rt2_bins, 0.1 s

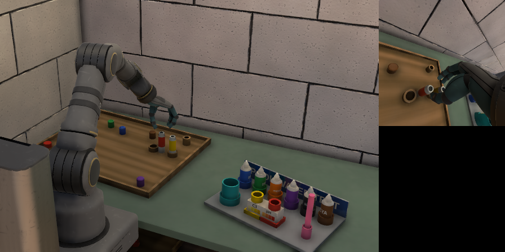R 594 48 969, -1 0 -100, 70 -72 0, 34, tips 13 16 104, 20 63 105, 5 63 105. Base. Camera -744 -634 1692, 82 36 -44, 41 -91 2

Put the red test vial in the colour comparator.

0 128 128 128 128 128 128 147 128 128 128 128 128 128 128 128 128 128 128 128
